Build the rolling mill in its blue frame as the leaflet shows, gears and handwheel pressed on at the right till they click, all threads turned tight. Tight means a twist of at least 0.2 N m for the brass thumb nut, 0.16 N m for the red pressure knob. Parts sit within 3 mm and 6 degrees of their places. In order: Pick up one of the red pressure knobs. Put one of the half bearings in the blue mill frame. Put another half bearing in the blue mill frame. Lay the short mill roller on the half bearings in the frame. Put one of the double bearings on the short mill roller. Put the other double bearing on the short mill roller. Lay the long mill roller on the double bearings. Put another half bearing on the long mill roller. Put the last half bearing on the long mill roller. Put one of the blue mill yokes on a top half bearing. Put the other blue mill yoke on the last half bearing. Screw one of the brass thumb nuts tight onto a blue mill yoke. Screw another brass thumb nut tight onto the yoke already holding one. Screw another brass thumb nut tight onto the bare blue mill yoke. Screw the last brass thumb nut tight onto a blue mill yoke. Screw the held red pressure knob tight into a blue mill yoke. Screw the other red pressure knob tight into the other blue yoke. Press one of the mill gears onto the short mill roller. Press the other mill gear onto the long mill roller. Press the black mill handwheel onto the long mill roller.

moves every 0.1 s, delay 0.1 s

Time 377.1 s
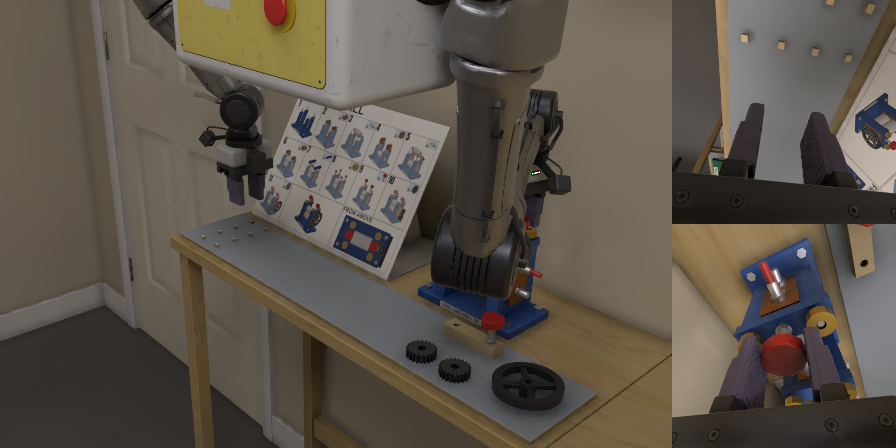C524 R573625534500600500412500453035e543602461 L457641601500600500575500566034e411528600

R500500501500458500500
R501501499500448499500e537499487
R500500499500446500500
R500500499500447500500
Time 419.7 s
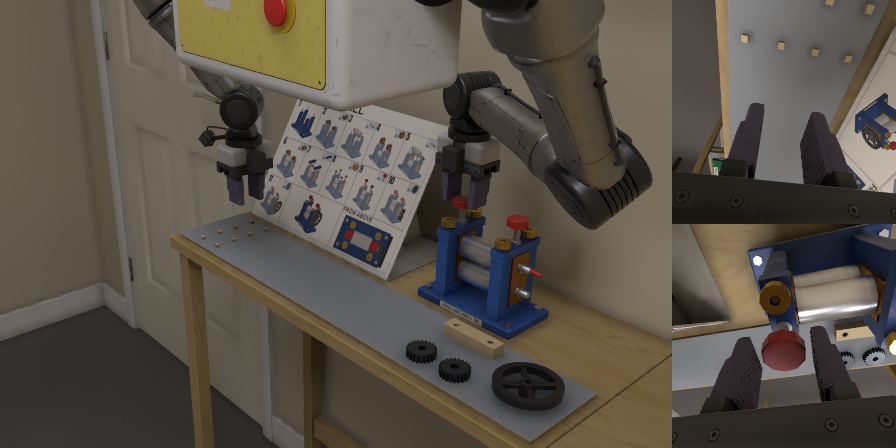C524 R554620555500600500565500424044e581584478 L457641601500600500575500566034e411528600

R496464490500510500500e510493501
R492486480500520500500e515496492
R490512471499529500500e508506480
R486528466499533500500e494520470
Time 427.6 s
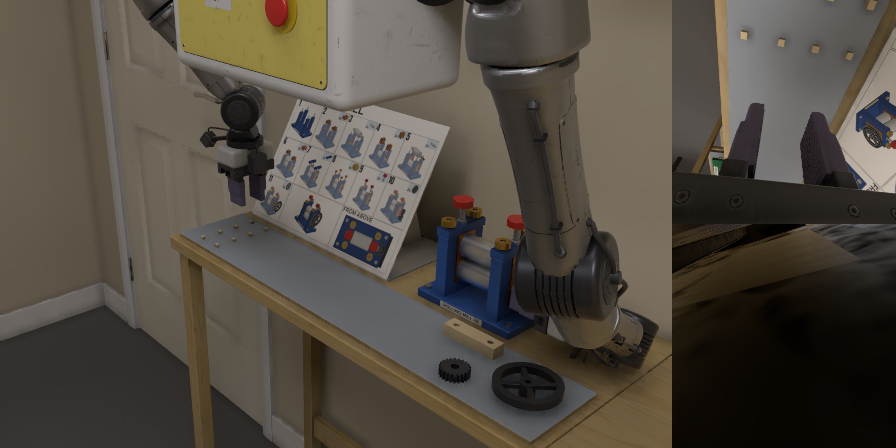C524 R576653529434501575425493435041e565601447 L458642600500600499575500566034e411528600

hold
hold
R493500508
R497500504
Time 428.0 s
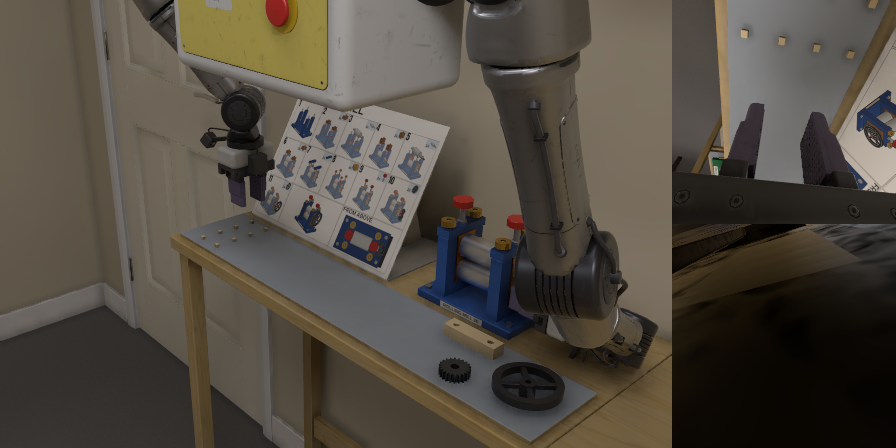C524 R576653530434501575425493435041e565601447 L458642600500600499575500566034e411528600

R500500500
R503500497
R503500497
hold
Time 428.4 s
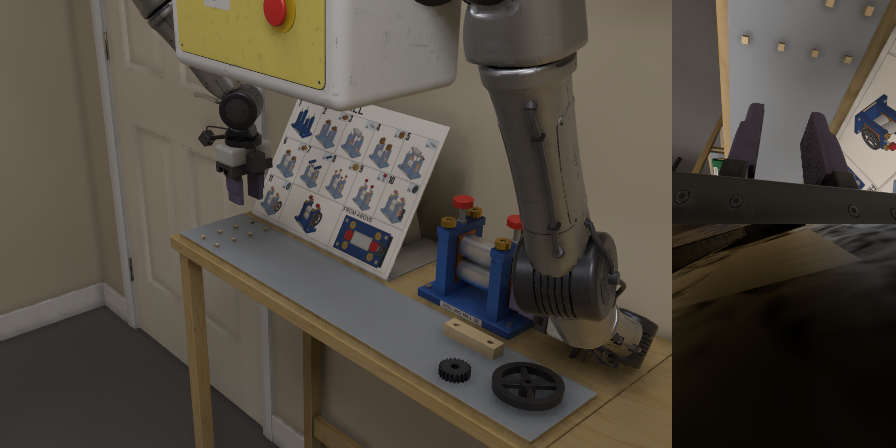C524 R576653529434501575425493434041e565601446 L457641601500600500575500566034e410528600

hold
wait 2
R502500497500500500514
hold
hold
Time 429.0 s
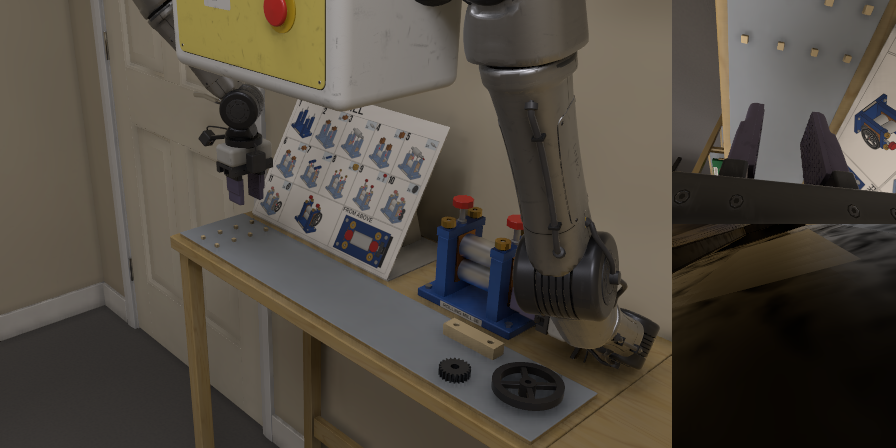C524 R576653529434501575425493434041e565601446 L457641601500600500575500566034e411528600

hold
hold
hold
R504500495
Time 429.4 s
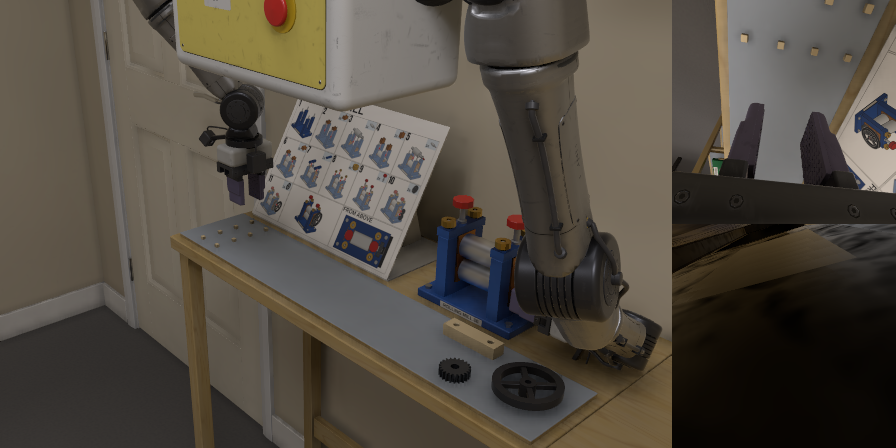C524 R577653528434501575425493434055e565601446 L457641601500600500575500566034e411528600

R512500486
R510501479495501497500
R497503479487501491500
R483504480481502487500
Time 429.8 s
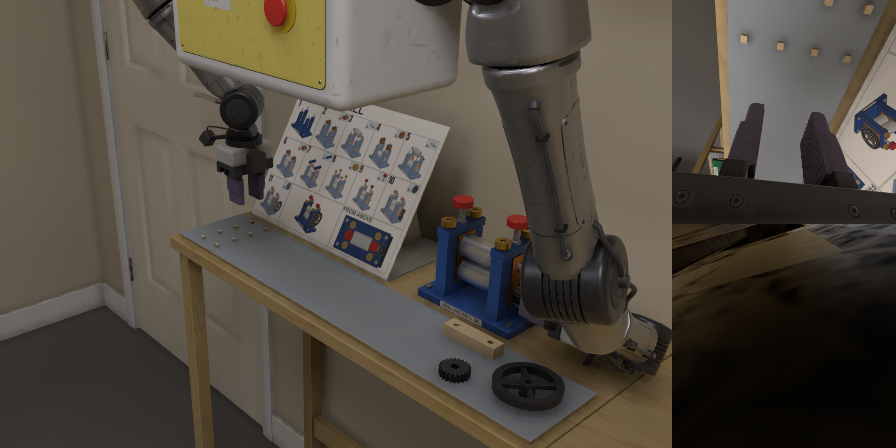C524 R580653522435507576424492435055e565602436 L458641601500600500575500566034e411528600

R477504480478503484500
R473503478475503482500
R471503476473503481500
R470502477473503480500
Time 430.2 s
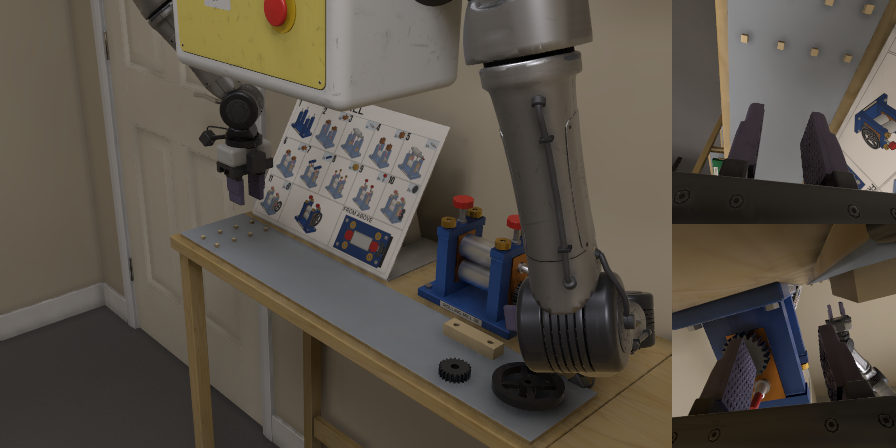C524 R571655515442542570421490440055e560602418 L457641601500600500575500566034e411528600

R471502477473504480500e489495473
R471502476473504480500e481499484
R471502475472504480500
R473501475472504480500
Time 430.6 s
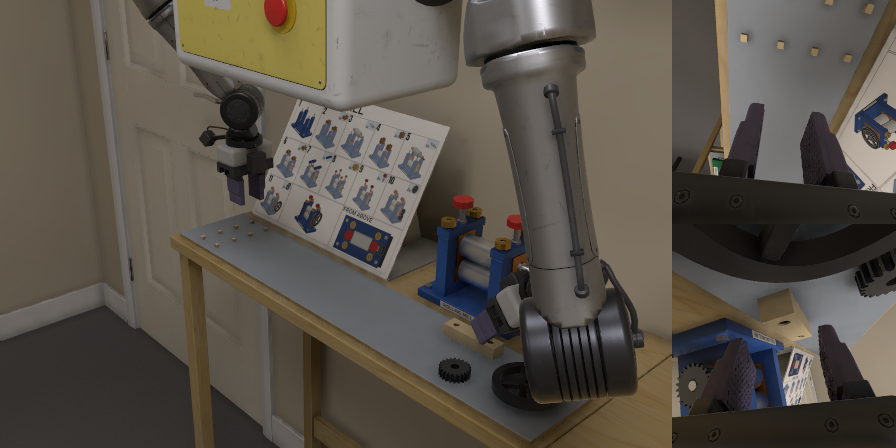C524 R559656504463580548415492448055e555600406 L457641601500600500575500566034e411528600

R474501475472504480500
R474501475472503481500
R480504481478503485500
R488509489486502491500
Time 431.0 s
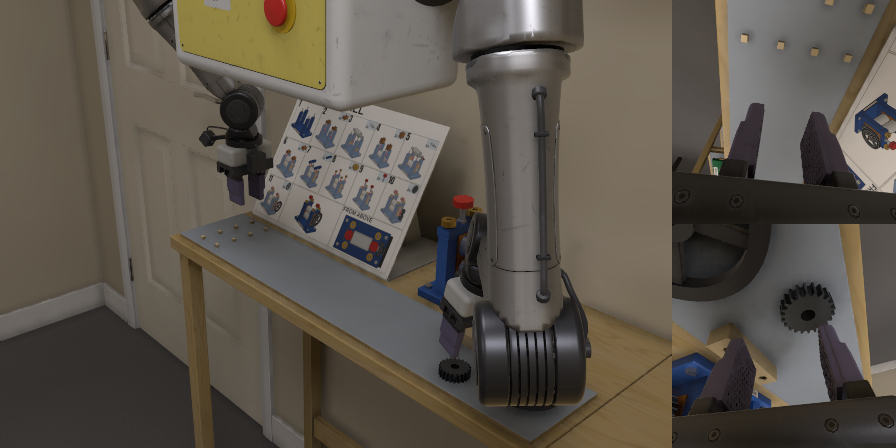C524 R547656494491599513411498455055e543602407 L457641601500600500575500566034e411528600

R495509494493500496500e498502505
hold
R501501499
R500500500500500500500
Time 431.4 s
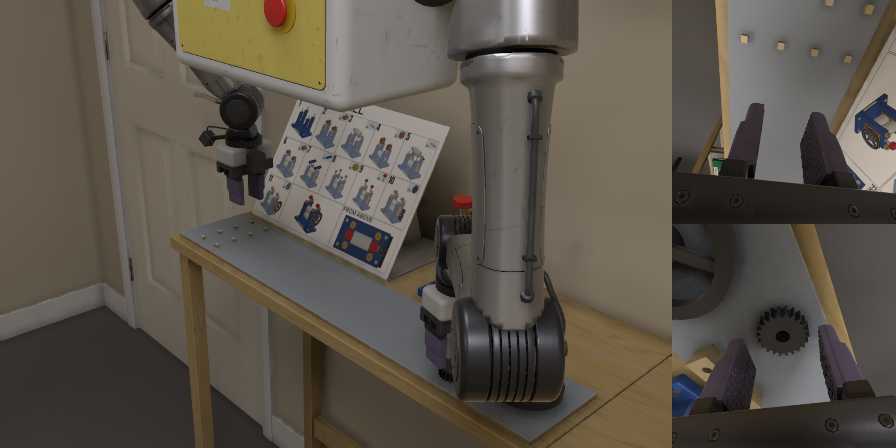C524 R544659490500600500410500456055e540603409 L457641601500600500575500566034e411528600

hold
R500501500
R501506500
R501513500
R500516500
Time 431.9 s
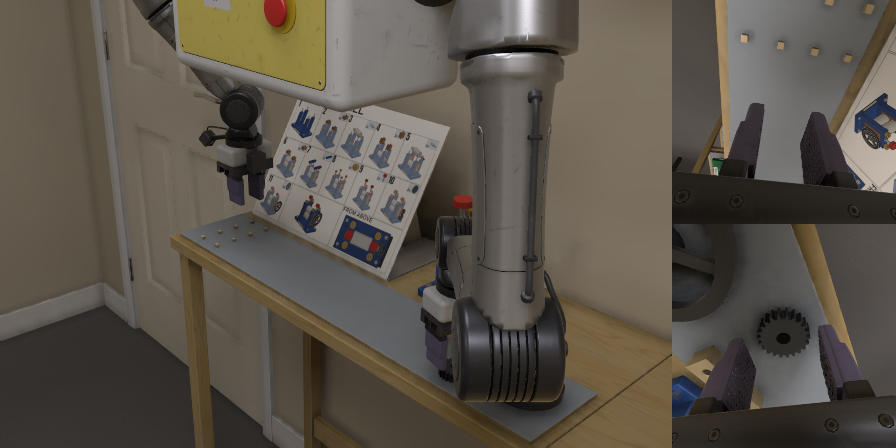C524 R544660490500600500410500456055e540603410 L457641601500600500575500566034e411528600

R500515500
R500509500
hold
hold
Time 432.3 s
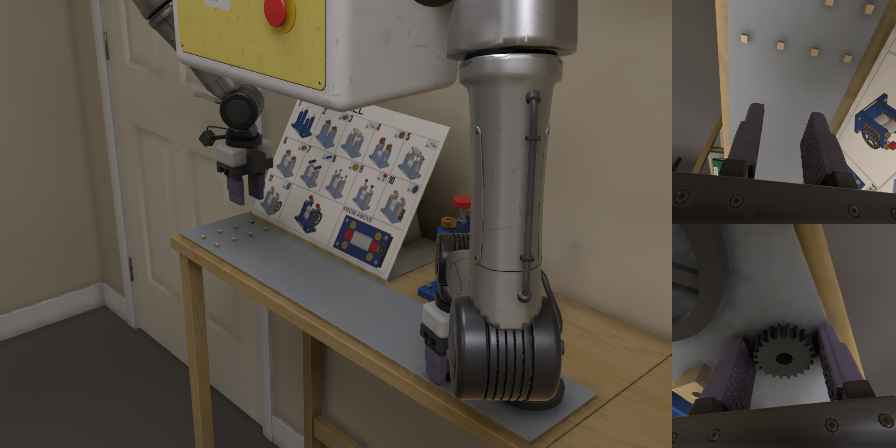C524 R544665490500600500410500456055e540603410 L457641601500600500575500566034e411528600

R500500500500500500460
R500500500500500500460
R500500500500500500460
R500500500500500500460
R500500500500500500460
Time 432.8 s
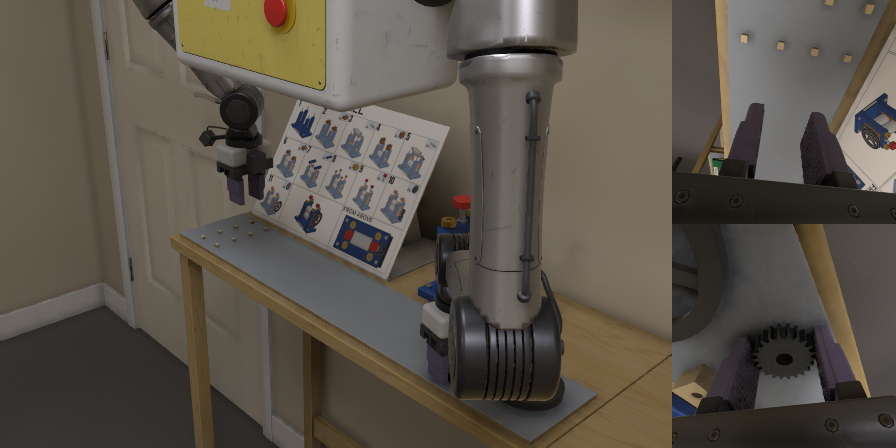C524 R544665490500600500410500456042e540603410 L457641601500600500575500566034e411528600

R500500500500500500490
R500499500500500500490
R500491500500500500490
R501481501501500501500
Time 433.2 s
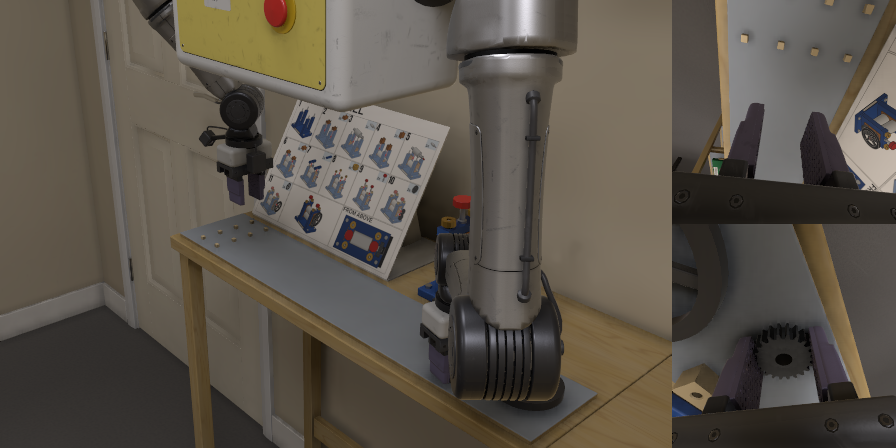C524 R544664490500600500410500456041e540603410 L457641601500600500575500566034e411528600

R510479507508499506500e513497492
R521483513517497513500
R530487518523497516500
R530489519526497518500
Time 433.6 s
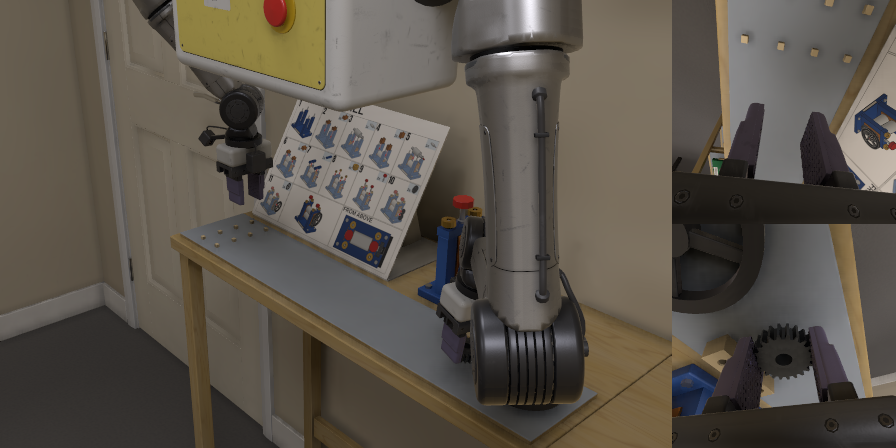C524 R549657494487598516412496454041e544602407 L457641601500600500575500566034e411528600

R529489519526497519500
R531489519526497519500
R533488519526497518500
R532488519526498518500
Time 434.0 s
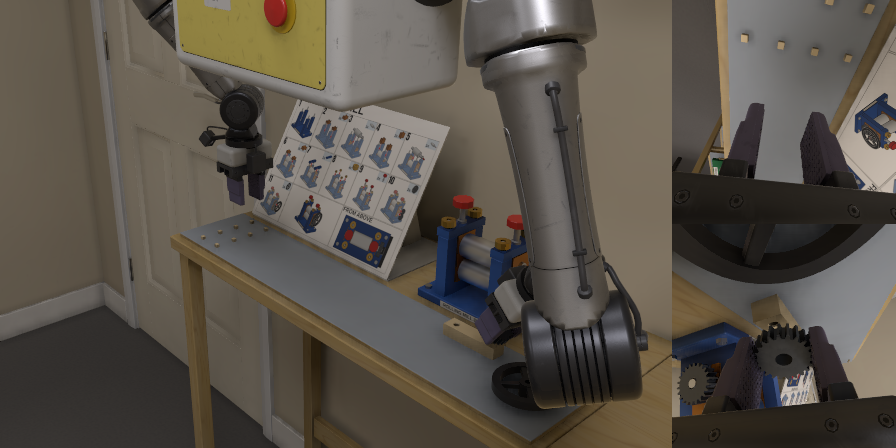C524 R562653502461579548416491447041e556599403 L457641601500600500575500566034e411528600

R532487518526498518500
R533487518526497518500
R533487517526497518500
R532486517526498519500
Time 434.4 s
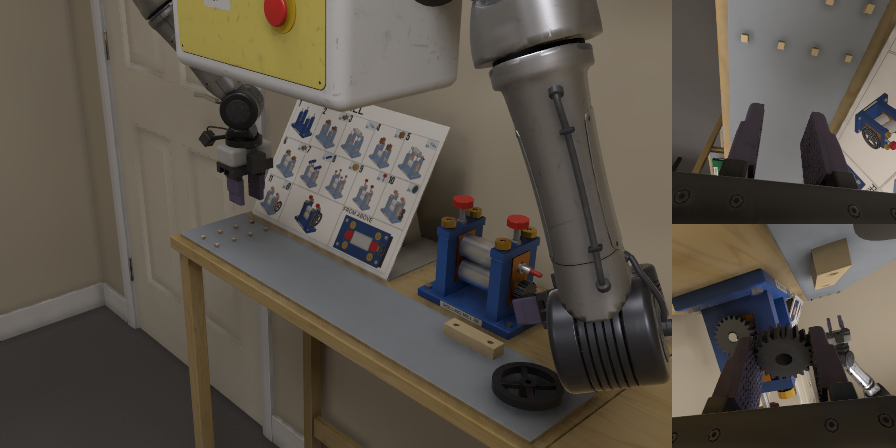C524 R577647510441538571421490439041e565599413 L457641601500600500575500566034e411528600

R527486519525498518500
R521487522523498515500
R507491522515498510500
R494496519
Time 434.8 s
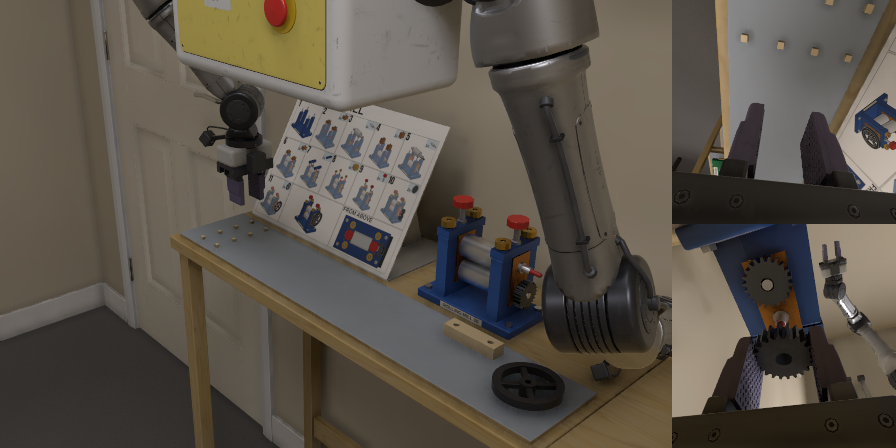C524 R586642519434501575425493434041e569601431 L458641601500600500575500566034e411528600

R490500511
hold
hold
hold
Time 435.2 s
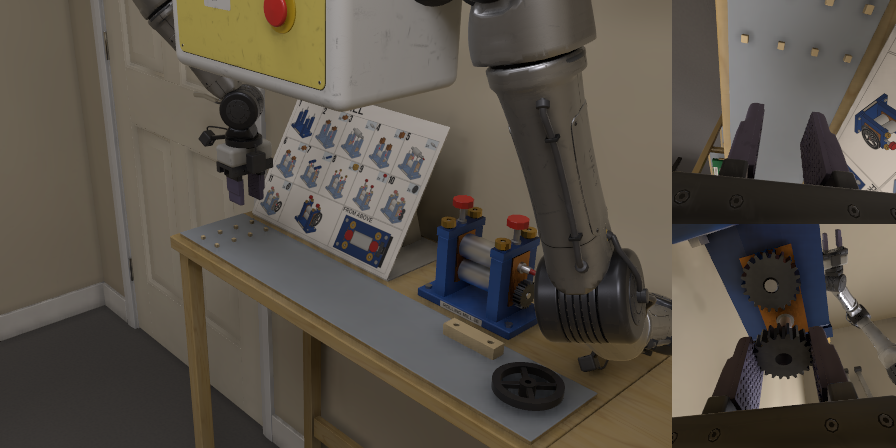C524 R583642522434500575425493434041e568601433 L457641601500600500575500566034e411528600

hold
R498500501
R497499503
R495499504
R496499504
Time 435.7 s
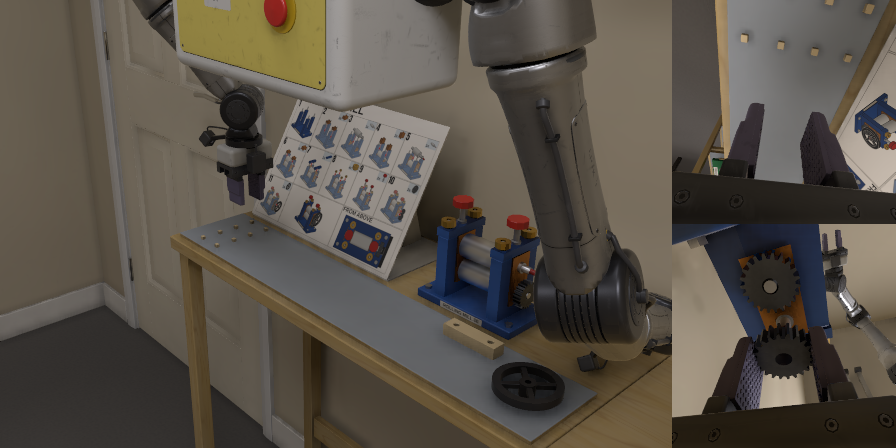C524 R582642522434500575425493434041e567602433 L457641601500600500575500566034e411528600

R496500504
R497500504
R497500504
R497499504
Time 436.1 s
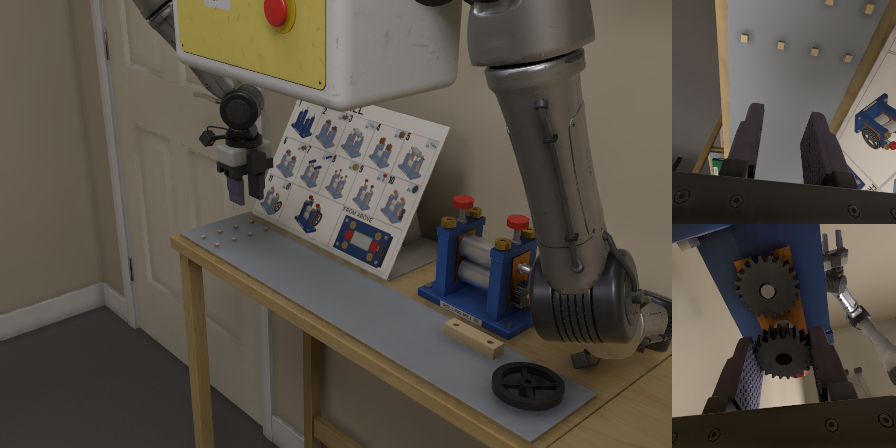C524 R581642524434500575425493434041e567602434 L457641601500600500575500566034e411528600

R496499504
R496500504
R496500504
R497500504
